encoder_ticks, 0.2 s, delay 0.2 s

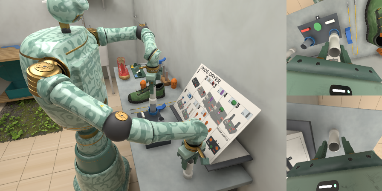R joints 75 29 -92 52 -120 84 -124, 574 -276 89, 0 1 -100, -82 -57 0, 47. L joints 94 26 -98 108 119 -100 101, 406 79 243, -1 1 -100, 20 98 1, 34. Torso joints 411. Base. Camera 443 -743 772, -9 82 -57, 100 8 -5
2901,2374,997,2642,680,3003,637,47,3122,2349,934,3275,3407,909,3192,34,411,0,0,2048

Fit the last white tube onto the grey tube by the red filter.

2897,2370,997,2635,680,2997,636,47,3118,2349,933,3275,3401,912,3192,24,411,0,0,2048
